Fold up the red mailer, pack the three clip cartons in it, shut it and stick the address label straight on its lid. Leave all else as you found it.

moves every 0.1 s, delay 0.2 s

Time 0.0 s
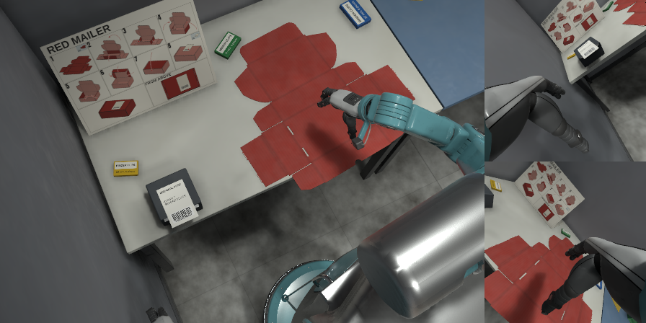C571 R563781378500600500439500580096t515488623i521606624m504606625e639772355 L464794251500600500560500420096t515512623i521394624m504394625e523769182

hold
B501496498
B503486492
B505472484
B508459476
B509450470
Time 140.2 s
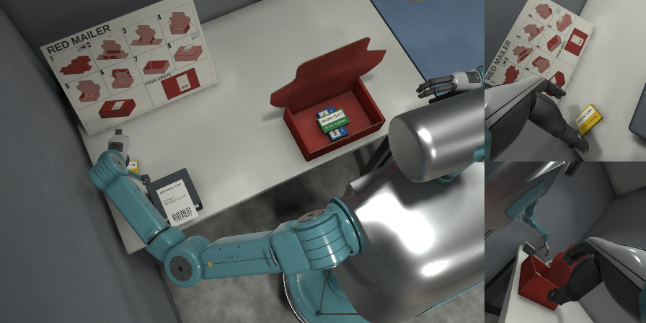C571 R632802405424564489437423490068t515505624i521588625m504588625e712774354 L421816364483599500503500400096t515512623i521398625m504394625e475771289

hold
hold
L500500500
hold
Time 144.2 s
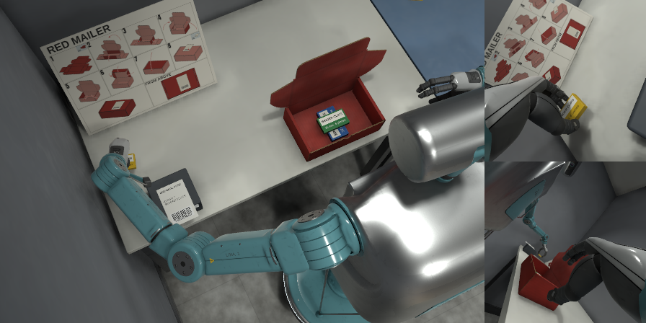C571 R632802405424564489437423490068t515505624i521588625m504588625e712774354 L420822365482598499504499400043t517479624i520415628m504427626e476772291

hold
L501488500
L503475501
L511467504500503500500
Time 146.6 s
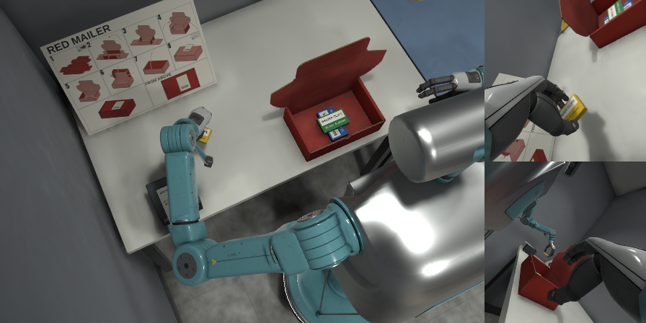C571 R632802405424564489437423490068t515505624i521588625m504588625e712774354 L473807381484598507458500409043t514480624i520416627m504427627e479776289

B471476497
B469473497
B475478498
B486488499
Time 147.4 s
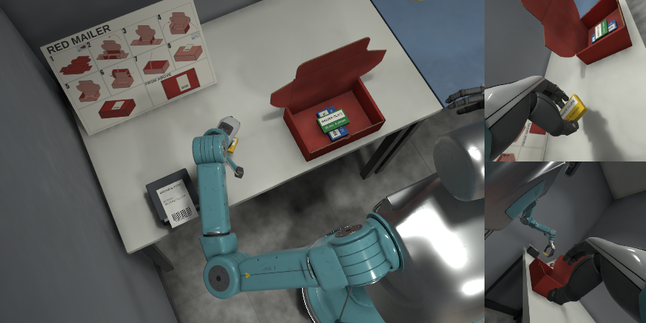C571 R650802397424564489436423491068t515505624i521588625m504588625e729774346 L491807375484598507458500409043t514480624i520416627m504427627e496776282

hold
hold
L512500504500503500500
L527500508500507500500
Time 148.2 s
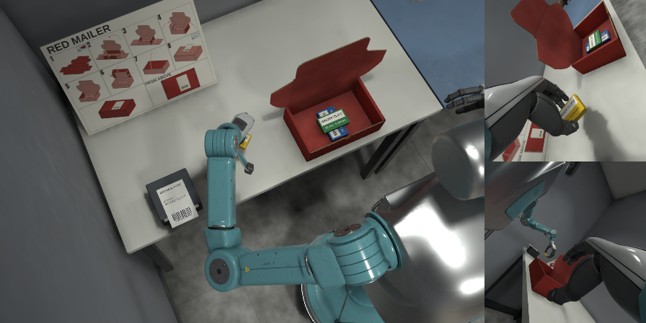C571 R650802397424564489436423491068t515505624i521588625m504588625e729774346 L505807379485598509446500416043t514480624i520416627m504427627e498779287

L550500515500513499500
L550500515500513499500t500484497m500518494
L550500515500513500500
L550499515500513500500
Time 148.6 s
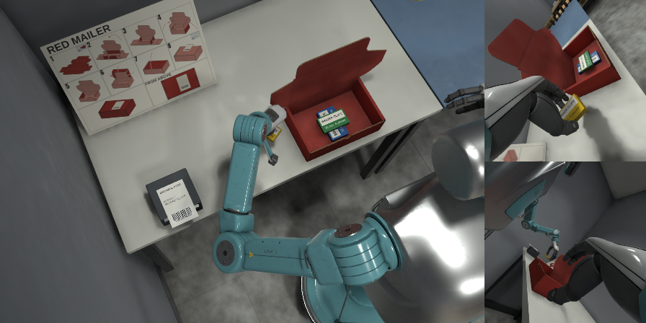C571 R650802397424564489436423491068t515505624i521588625m504588625e729774346 L524807384487598511433500425043t514480624i520416627m504427627e501782295

L550500515500513500500
L550500515500513499500
L549500515500512499500
L549500515500512500500e525505530
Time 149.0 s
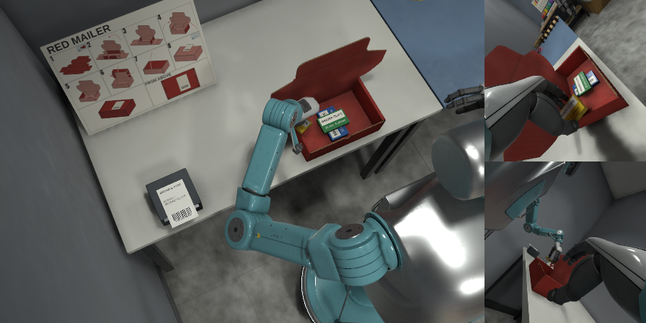C571 R650802397424564489436423491068t515505624i521588625m504588625e729774346 L548807391490599514419499441043t515480624i520416627m504428627e510785311

L546505514501512500500
L541512512501511499500
L526521508500507499500
L512529504500503500500
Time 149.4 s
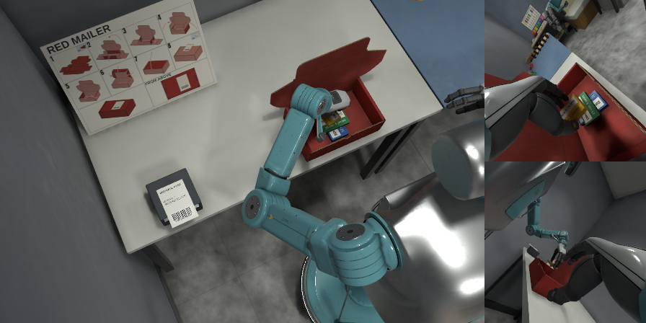C571 R650802397424564489436423491068t515505624i521588625m504588625e729774346 L566808397492598515411500455043t515480624i520416627m504428627e518786320

L503530501t498484496m501517493
L501525501
L500517501
L500510500
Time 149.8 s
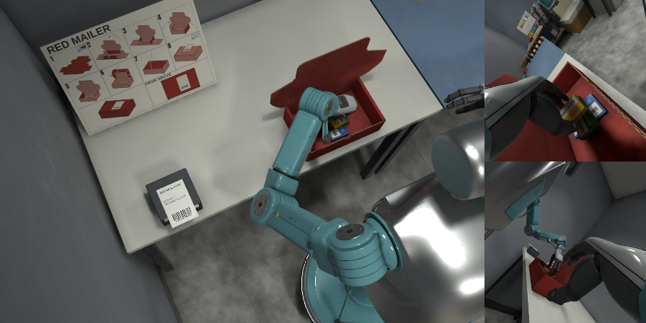C571 R650802397424564489436423491068t515505624i521588625m504588625e729774346 L571819398493599515409500459043t515480624i520416627m504428626e523789321

L500507499
L500507500
hold
hold
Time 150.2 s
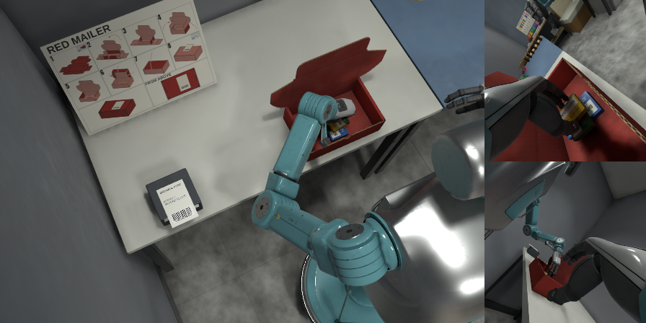C571 R650802397424564489436423491068t515505624i521588625m504588625e729774346 L571824398493598516409500459044t515481624i520416627m504429626e524790320

hold
Lt499491499m501509498
Lt500499500m500501500
Lt500501500i500499500m500499500
Lt500501500i500498501m500499500
Lt500502500i500497501m500499500
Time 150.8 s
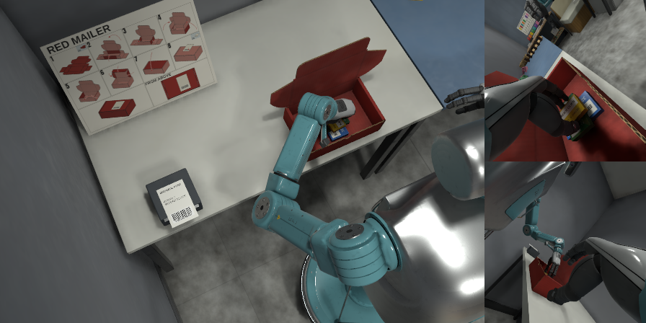C571 R650802397424564489436423491068t515505624i521588625m504588625e729774346 L571824399493598516409500459045t514482624i520416627m504428627e524791320

Lt500503500i500496501m500498500
Lt500514500i500485498m500488499
Lt500516499i501480495m500484498
Lt501510500i501479494m500488499
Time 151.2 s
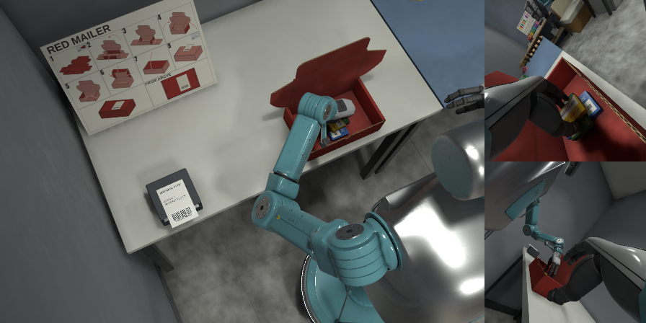C571 R650802397424564489436423491068t515505624i521588625m504588625e729774346 L571824399493598516409500459049t515484624i520413629m504426627e524791320

Lt501502500i501488496
L500500500i500497499
Li500503501
L500492500t500499500i500504502
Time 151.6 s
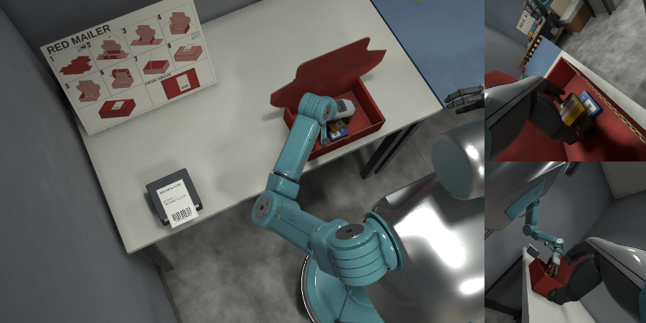C571 R650802397424564489436423491068t515505624i521588625m504588625e729774346 L571825398493598516409500459080t515497624i521393624m504411625e524791320

L500479500i500504501
L499466500i500504500
L500458500i500504500
L500464500i500503500
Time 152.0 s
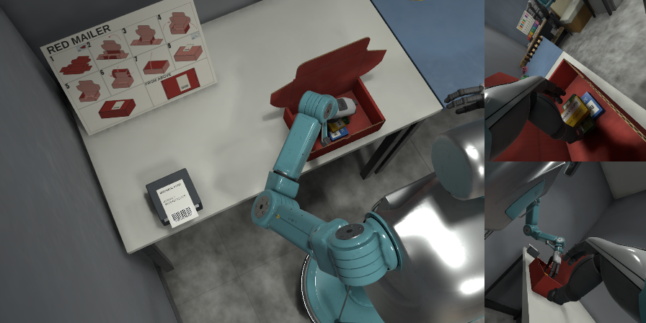C571 R650802397424564489436423491068t515505624i521588625m504588625e729774346 L571821398493598516409500458076t515495624i521399626m504411626e523790321

L500481500i500503500
Li500504500
Li500505500
Li500504500
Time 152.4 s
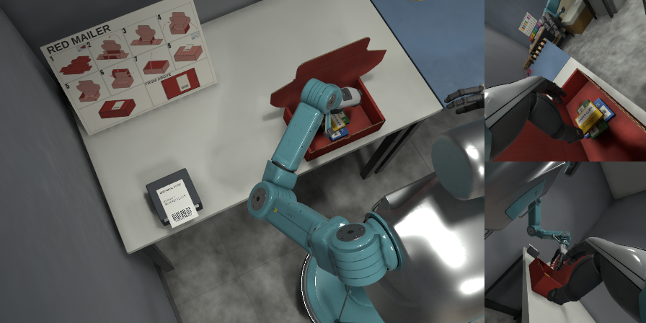C571 R650802397424564489436423491068t515505624i521588625m504588625e729774346 L571807398493598516409500458073t515495624i521403626m504411626e521786325

R497499501502499499500t500507500i500494500m500494500 L497498498501502500500t500494500i500503500m501506500
R491496503505497497500t500512500i500488500m500489500 L491495495502504500500t500489500i500507500m501511500
R485493506508494494500t500513500i500487500m500488500 L484492491503506500500t500488500i500511500m500512500
R480491508511492493500t500506500i500493500 L480490489503508501500t500489500i500511500m500512500
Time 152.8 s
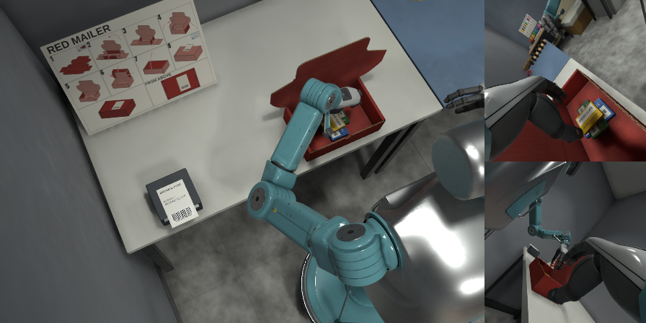C571 R649802397425565490436424489062t515508624i521585625m504585625e729774346 L570807398493598517408500460066t515493624i521409626m504414626e521786325

R478490509512491492500t501509499i500494499m500497499 L477488487504509501500t500497500i500511500m500506500
R477490509513491491500t500499500i500498500m500498500 L474486486505510501500t500498500i500506500m500504500
R477490509513491491500t500503500i500497500m500497500 L473485485505511501500t500498500i500505500
R477489508513491492500t500508499i500495500m500497500 L472484485505511501500t500497500i500504500
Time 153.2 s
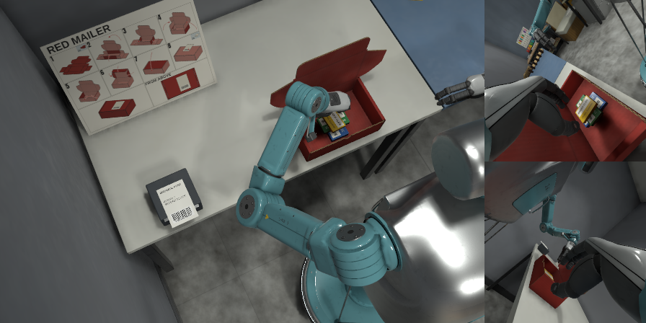C571 R641799401434574492431435469040t515520624i521574625m504576625e728771356 L561802393494597523404501471042t515482624i521423626m504427626e514784320

R477489508513491492500t502526494i499484497m500492498 L472485485504511501500t500497499i500504499m500502499
R477490509513491492500t500501500i500499500m500499500 L472485484504511501500t501488497i500509498m500505498
R477490509513491492500t500493502i500505501 L472485485505511501500t500499500i500501500m500500499e486492485
R476490509513491492500 L472485485505511501500m500498501
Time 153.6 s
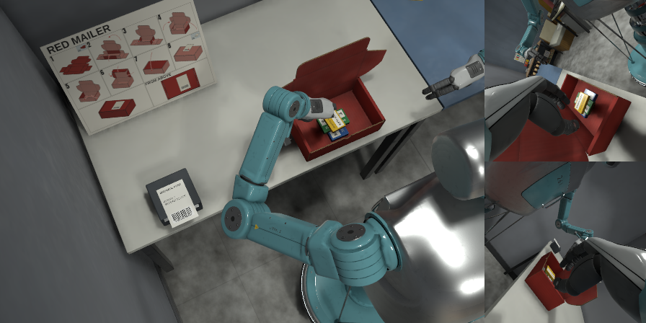C571 R632795405445583499429452449018t516534622i521564624m504570624e724768369 L549795387497595531401501487036t516479624i521428625m504428625e506780313

R476490508513491491500 L473482488505511500500m500497501
R477490508514491491500 L474479494504510501500
R477490509514491492500 L478477503503508501500
R477489509513491492500 L484475513502505500500
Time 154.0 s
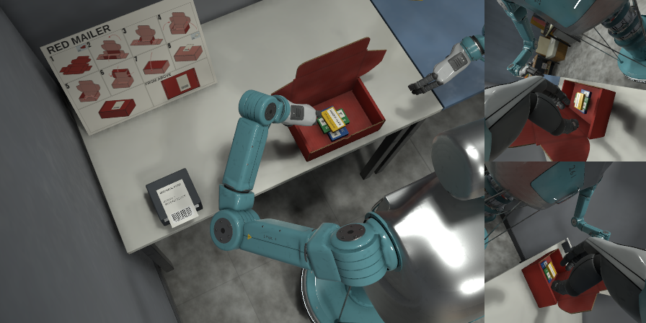C571 R622791409455589509432473432035t515522625i521572625m504572625e714769381 L538788382502592539400501504035t515478624i521428625m504428625e499776307

R474485513512492492500 L490475519501502500500
R471477519510493493500 L494477521
R471471523507495495500 L496481522
R474468525 L497487523
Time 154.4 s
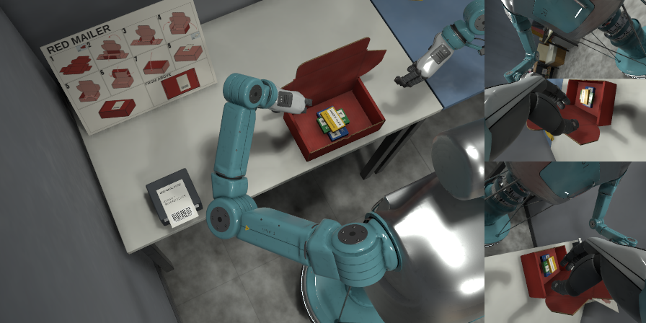C571 R612785414464591520440494421036t515522625i521572625m504572625e700768393 L532777388505591541401500510035t515478624i521428625m504428625e498769313

R476474525 L498494522
R477484524 L498500521
R479495521501500500500 L499504518
R482504518 L499506515
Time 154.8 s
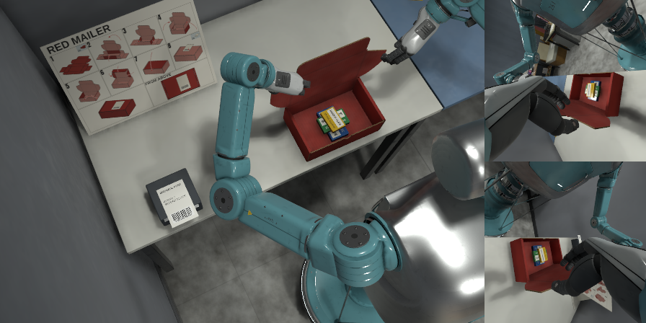C571 R601774425467591523442499418036t515522625i521572625m504572625e683761403 L531773397504591541401500510035t515478624i521428625m504428625e500764323

R487506512 L499505510
R494503506 L500502505
hold
hold
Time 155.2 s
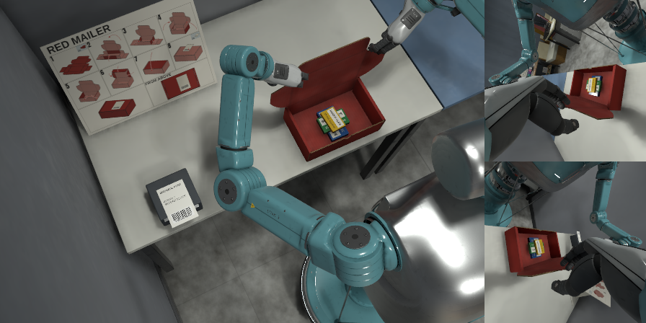C571 R594775432467591523442500418036t515522625i521572625m504572625e674759406 L530775403504591541400500510035t515478624i521428625m504428625e502763327

hold
R501514499498505501500 L499514500
R501526497496509501500 L499526500
R500526498 L500528499500501500500
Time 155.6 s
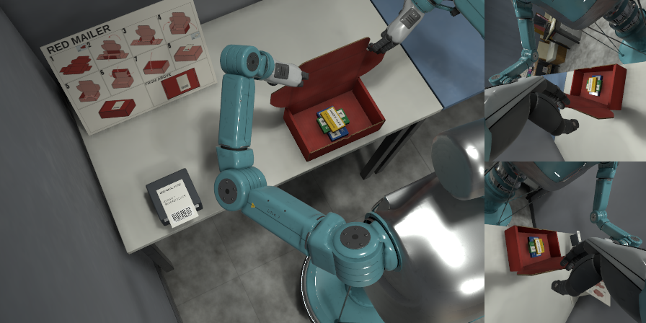C571 R594775432467591524442500419036t515522625i521572625m504572625e673759406 L530775403504591541400500510035t515478624i521428625m504428625e502763328

R500521499 L500522499
R500518500 L500519500
R500517499500501501500 L500516500500499500500
R500510498498505501500 L502510499499495499500
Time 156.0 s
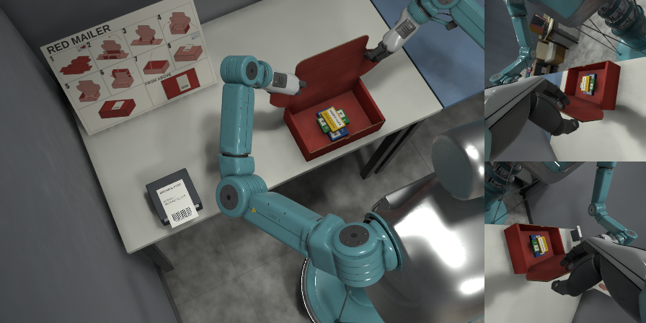C571 R594786431468592523436497423036t515522625i521572625m504572625e676765403 L530786402505591541401500511035t515478624i521428625m504428625e503767325

R501503496497508501500e510502497 L502503497498491497500
R501499495496511501500 L503499496498488495500
R501499494495514501500t500500499 L503498495498486494500
R500498495494515502500 L503498496498484494500
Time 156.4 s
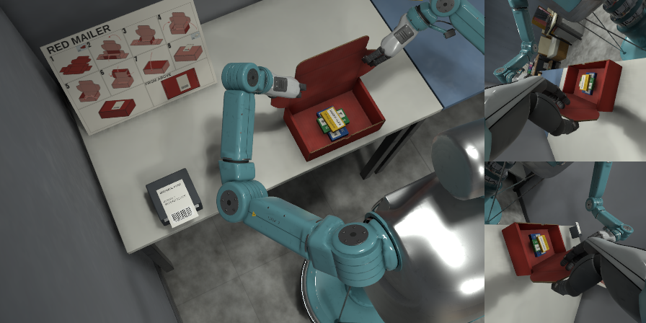C571 R595789430468592523430494429036t515522625i521572625m504573625e679767401 L531789402504592539400503502036t515479624i521428625m504427625e503770322

R500498496494516502500 L504498497497483494500m500502500
R499498496494516502500 L504498498497483494500m499502500
R499499496494516502500t501500500 L504499498498483494500
R498499496494516502500 L504499498498483494500
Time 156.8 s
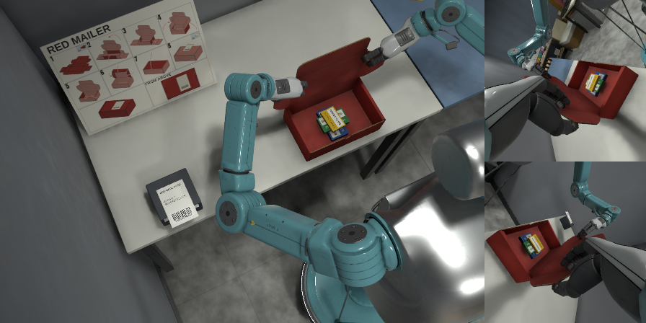C571 R595788428472593522416487447036t514521624i521572625m504572625e684769399 L532788400503593536403511479037t514479624i521428625m505427626e503774317

R498499496495516502500 L504499498498483494500
R499498496495516502500 L504499499498483495500t503499500
R499499496495516501500t503501501 L504499499498484495500
R497499496495516501500 L504499499498483495500m500501499
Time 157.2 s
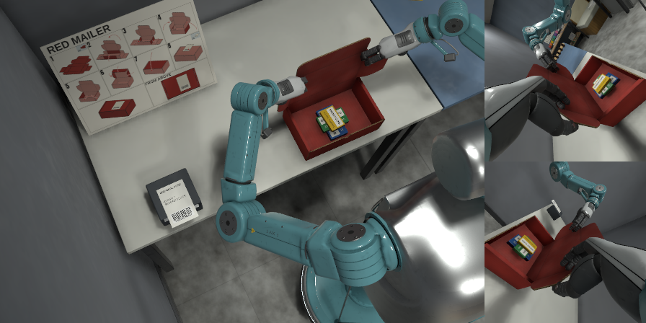C571 R594788426474594521407481469037t513520624i521572625m504572625e687771397 L534788399502594534412518455037t514480624i521428625m504428626e503777312

R496499497495517501500 L504499499498483495500
R496500497496517501500t504501500 L505499500498483496500t504498501
R496500497496517500500 L506499501497483497500
R495500497496517500500m499500501 L506500502497482497500
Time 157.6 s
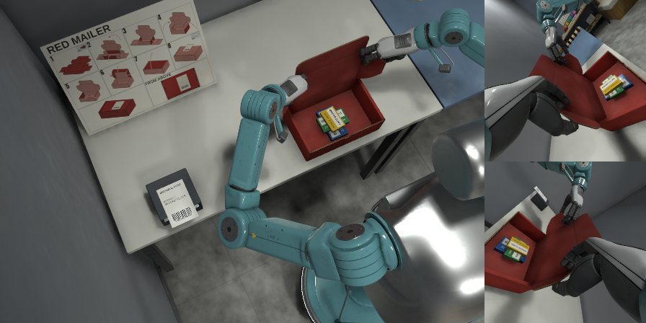C571 R593788425478596520403479493036t514521625i521572625m505572625e689773395 L536788399500595531427521435036t514479624i521428625m504429625e504780309

R495500498496517500500t504500500 L505500503497482497500m499499500
R495500498496517500500m499501501 L505500503498483497500t504499500
R495500498497515499500m499501500 L505501503498484497500t504500499m499498501
R495501497499506497500 L506501502498490499500
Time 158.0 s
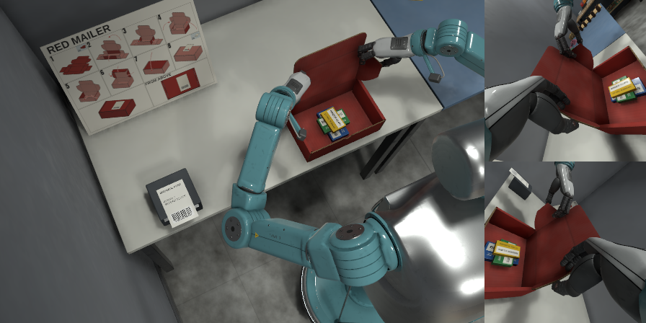C571 R591788424483597519404479518035t515522625i521572625m504572626e687775394 L538788399497596526447521418034t515478625i521428625m504429624e506782309

R494501495501496496500 L507501501497497502500t503500499
R495501495502489495500 L507501501497506504500m500497501
R495501494503485495500 L508501501498513505500t502500500
R495501495503484495500m501500500 L507501501498517506500
